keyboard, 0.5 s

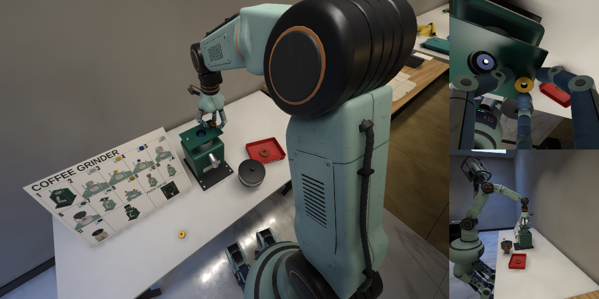R -45 456 467, 0 100 1, 90 -1 43, 34, tips 0 -25 146, 22 13 146, -21 13 146. Base. Head -22 53. Camera 1452, 0 80 60, 100 0 0

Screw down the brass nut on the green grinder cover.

> q64
